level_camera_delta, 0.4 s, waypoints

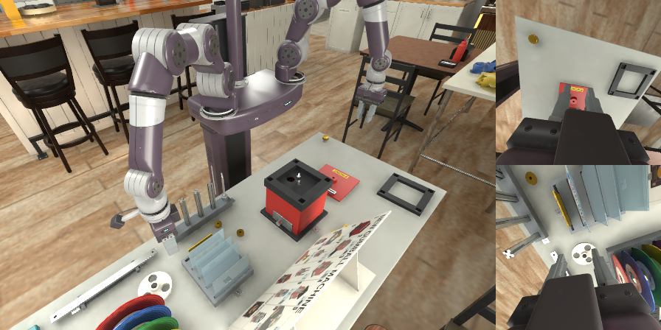R -228 604 406, 2 100 1, 52 0 -85, 50. L 457 537 929, 0 100 0, 71 0 -70, 30. Base. Camera 772, -2 64 77, 100 2 0

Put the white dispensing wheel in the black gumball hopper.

R438563450499504502503 L500500500 B500500500
